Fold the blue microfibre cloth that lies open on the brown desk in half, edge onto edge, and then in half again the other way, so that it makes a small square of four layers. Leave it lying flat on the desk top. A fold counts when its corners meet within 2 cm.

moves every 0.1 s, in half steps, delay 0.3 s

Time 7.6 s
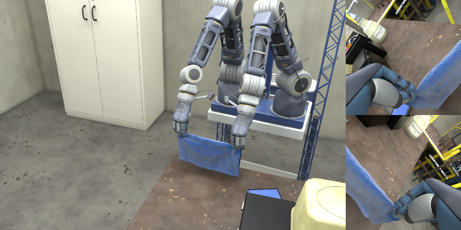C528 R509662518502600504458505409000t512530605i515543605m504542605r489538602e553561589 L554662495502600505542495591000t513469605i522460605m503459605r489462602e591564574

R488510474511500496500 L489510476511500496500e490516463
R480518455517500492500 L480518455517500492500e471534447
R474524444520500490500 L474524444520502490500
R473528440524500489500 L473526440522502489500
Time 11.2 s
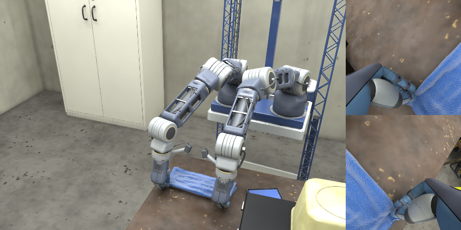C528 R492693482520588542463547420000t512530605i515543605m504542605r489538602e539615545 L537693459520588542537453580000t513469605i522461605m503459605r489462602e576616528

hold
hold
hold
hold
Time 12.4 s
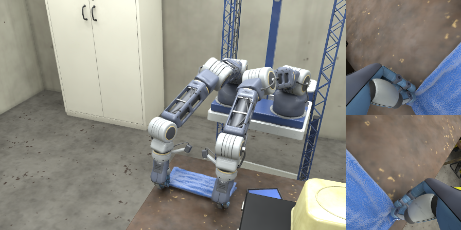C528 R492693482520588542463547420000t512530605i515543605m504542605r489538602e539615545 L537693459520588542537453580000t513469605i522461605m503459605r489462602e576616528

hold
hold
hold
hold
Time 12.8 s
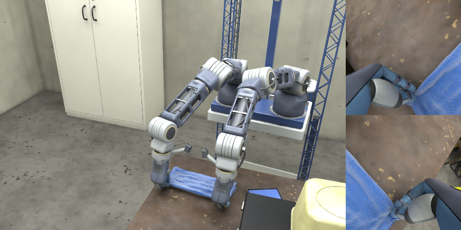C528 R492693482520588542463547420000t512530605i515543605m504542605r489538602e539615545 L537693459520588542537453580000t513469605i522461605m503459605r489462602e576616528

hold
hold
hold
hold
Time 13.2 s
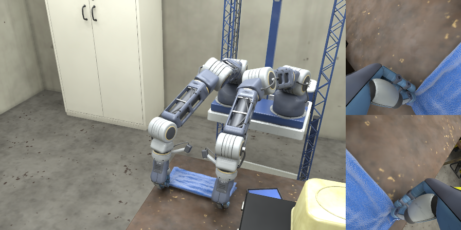C528 R492693482520588542463547420000t512530605i515543605m504542605r489538602e539615545 L537693459520588542537453580000t513469605i522461605m503459605r489462602e576616528

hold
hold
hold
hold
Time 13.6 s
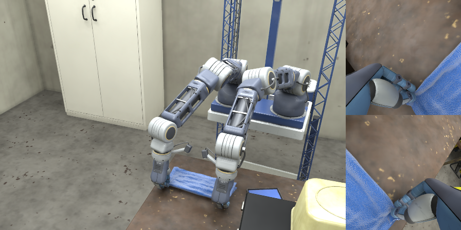C528 R492693482520588542463547420000t512530605i515543605m504542605r489538602e539615545 L537693459520588542537453580000t513469605i522461605m503459605r489462602e576616528

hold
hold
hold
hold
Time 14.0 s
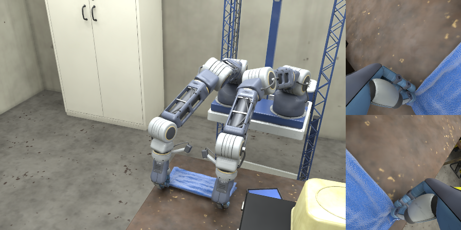C528 R492693482520588542463547420000t512530605i515543605m504542605r489538602e539615545 L537693459520588542537453580000t513469605i522461605m503459605r489462602e576616528

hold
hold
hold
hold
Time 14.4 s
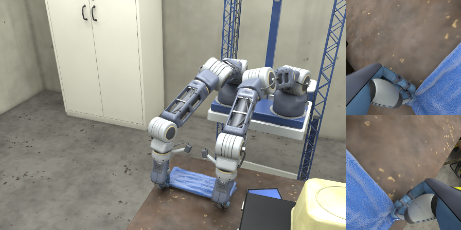C528 R492693482520588542463547420000t512530605i515543605m504542605r489538602e539615545 L537693459520588542537453580000t513469605i522461605m503459605r489462602e576616528

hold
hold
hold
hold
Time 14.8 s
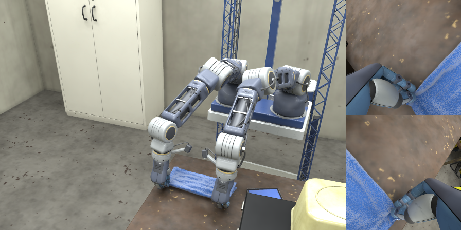C528 R492693482520588542463547420000t512530605i515543605m504542605r489538602e539615545 L537693459520588542537453580000t513469605i522461605m503459605r489462602e576616528

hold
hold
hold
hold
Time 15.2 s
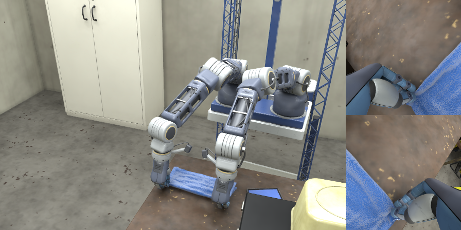C528 R492693482520588542463547420000t512530605i515543605m504542605r489538602e539615545 L537693459520588542537453580000t513469605i522461605m503459605r489462602e576616528

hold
Rt502517493i501490496m499498498r500503501 Lt502482494i495507497m500502499r500498501
R500496502t501504497i502503500m499509500r499510501 L500496502t501496498i496495501m500491501r499487502
Rt501488499i502520501m499519501r499521501 Lt500512500i498482502m500483501r499476501
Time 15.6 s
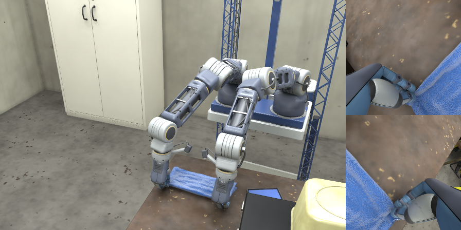C528 R492693482520588542463547420000t512530605i515543605m504542605r489538602e539615545 L537693459520588542537453580000t513469605i522461605m503459605r489462602e576616528

Rt500483499m500521501r500524500 Lt501519499i499477500m501480500r500479500
Rt500482500i501516499 Lt500519500i499479499m501487499
R502494502500498500500t500490500i500509499m500508500r501510499 L502494500500502500500t500511499m500490499r501492499
R502482500496490501500m500504500 L500476500496510501500t500504500m500494500
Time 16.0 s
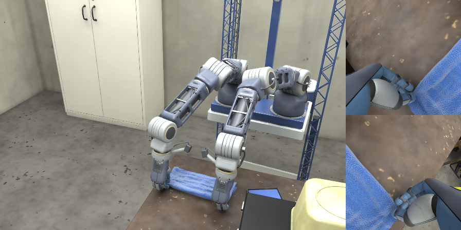C528 R492692482520588542463547420006t513530604i517548606m503550605r489548603e539615545 L537693459520588542537453580004t512469604i519455606m503452606r488450603e576616528

R502468498494482501500 L498460500495520503500
R502462498493474504500 L497448505493528506500
R504462499491468504500 L500452510491534506500
R508462500488464502500 L497460525491536506500
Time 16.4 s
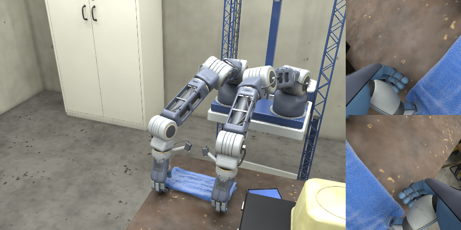C528 R492690482517589542467545417040t513513604i517565605m503565605r489566602e539613545 L537690459521589540542455579040t512487604i518434605m504435605r489435602e577615528

R516466499488464502500 L498470539491536506500
R526474497488464500500 L500482547491538508500
R532480495488466500500 L500492549492538510500
R532488497490466500500 L502498549494536509500
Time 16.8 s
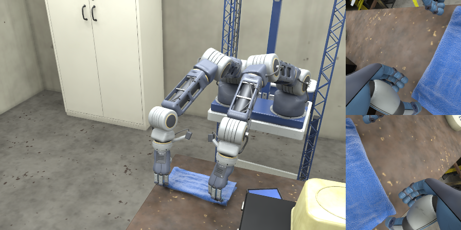C528 R493683481507592539484539410041t513512604i517566605m503566605r489566602e539606548 L537681460525592530559461570041t512487605i518434605m504434605r489434602e579604532

R535494499489466498500 L502498549494536509500
R535498499489466498500e498484509 L501498547496536509500
R535498499489464496500e497490507 L501496545496538509500
R532500497489464496500e489496508 L501498543496538511500
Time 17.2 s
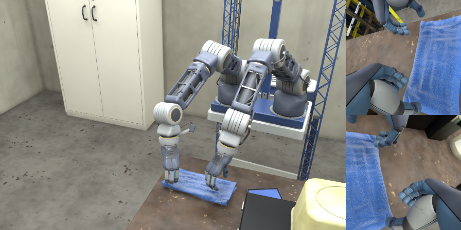C528 R499680480496595531511531406041t513512604i517566605m503566605r489566602e539600552 L537680471526595516581470550041t512487605i518434605m504434605r489434602e584592536

R530500496489466496500 L501498543496536511500
R527500494489466496500 L496498540498536511500
R527504494491466494500 L492502538498536511500
R525506495491464494500 L486504533500536510500
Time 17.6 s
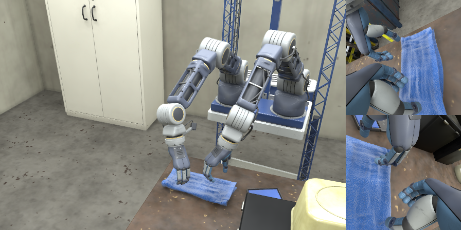C528 R505680479492597522533524409041t513512604i517566605m503566605r489566602e538597554 L536680479522597507593477530041t512487605i518434605m504434605r489434602e592585537

R524504495491464494500 L483504528500538512500e514512479
R521504494490466492500 L482506522500538512500e511518475
R519504494492466491500 L482506520502536512500
R517504494492466491500 L481506516502536510500
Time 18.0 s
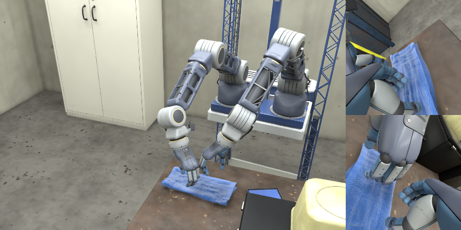C528 R511681477491599513557515419041t513512604i517566605m503566605r489566602e534598555 L534680487516599500599484504041t512487605i518434605m504434605r489434602e598584534

R517504494492466491500 L480506512502536510500
R513502495494464491500 L484504510504536511500
R512502498496466491500 L489502506504534511500
R506502501497480495500 L495502505501522506500
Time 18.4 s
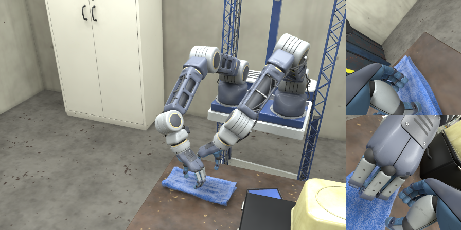C528 R515682475495600504576507436041t513512604i517566605m503566605r489566602e530603554 L530682491507600498597493476041t512487605i518434605m504434605r489434602e601588529

R502498502 L499500504500508502500
hold
hold
R505516503500500500500 L500514498
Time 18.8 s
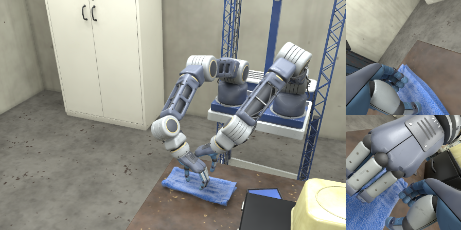C528 R517683474500600500589500454041t513512604i517566605m503566605r489566602e527611552 L527683492500600500589500455041t512487605i518434605m504434605r489434602e601595524

R507534505500498500500 L499532496500498500500
R507542505 L499542496
R507540503 L499540496
R505534503 L500534498
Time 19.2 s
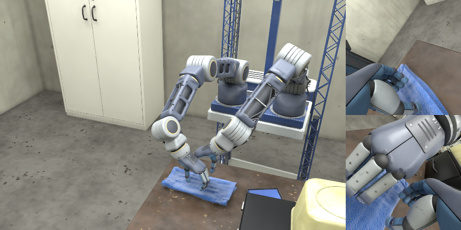C528 R518685474500600500589500455041t513512604i517566605m503566605r489566602e527612552 L527685492500600500589500454041t512487605i518434605m504434605r489434602e601595523

R503524504 L500522500
L500510502
R502504502t500501500
hold
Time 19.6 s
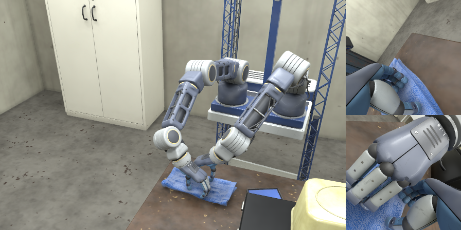C528 R519694474500600500589500455041t513512604i517566605m503566605r489566602e526615551 L526694491500600500589500455041t512487605i518434605m504434605r489434602e600601521

Rt500501501 Lt500499500
Rt500506501i500495500m500495501r500495500 Lt500494500i500505500m500505500r500505500
Rt500505500
Rt500506500i500495500m500495500r500495500 Li500505500m500505500r500505500
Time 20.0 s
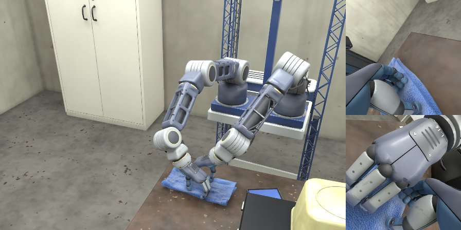C528 R519694474500600500589500455040t513512604i517565605m503565605r489566602e526616551 L526694491500600500589500455041t512488605i518434605m504434605r489434602e600602520

Rt500506500i500495500m500494500r500495500 Lt500495500i500505500m500505500r500505500
Rt500505500i500495500m500494500r500495500 Lt500495500i500505500m500505500r500505500
Rt500506500i500495500m500495500r500495500 Lt500495500i500505500m500505500r500505500
Rt500506500i500494500m500494500r500495500 Lt500495500i500505500m500505500r500505500
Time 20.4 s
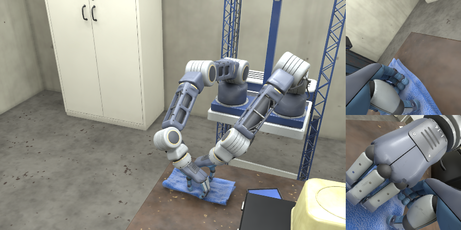C528 R519694474500600500589500455032t512516605i517561605m503561605r489561602e526616551 L526694491500600500589500455032t512483605i518439605m504439605r489439602e600602520

Rt500506500i500494500m500495500r500495500 Lt500495500i500505500m500505500r500505500
Rt500507500i500494500m500495500r500494500 Lt500495500i500506500m500505500r500505500
Rt500507500i500494500m500494500r500494500 Lt500494500i500506500m500505500r500506500
Rt500508499i500494500m500494500r500494500 Lt500494500i500506500m500505500r500506500
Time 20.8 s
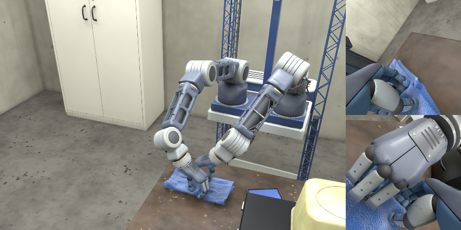C528 R519694474500600500589500455021t512521605i517555606m503554605r489555602e526616551 L526694491500600500589500455021t512478605i518444606m504445605r489445602e600602520

Rt500509499i500493500m500494500r500494500 Lt500493500i500506500m500505500r500506500
Rt500504499i500492499m500494499r500494500 Lt500492499i500507499m500505500r500506500
Ri500491498m500493499r500494500 Lt500491499i500508499m500506500r500506499
Ri500496499m500493499r500494500 Lt500496499i500508499m500506500r500507499
